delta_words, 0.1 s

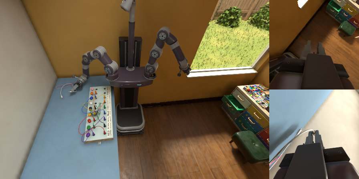R -584 976 935, -44 17 -88, 59 -68 -43, 12. L 541 761 1017, 51 78 36, 59 -2 -81, 25. Base. Camera 1043, 3 70 71, 100 -5 0

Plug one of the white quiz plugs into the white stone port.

R right 13 up 9 near 4 tipnear 9 cw 13 tipright 10 close 12 L right 0 tipaway 0 B500500500
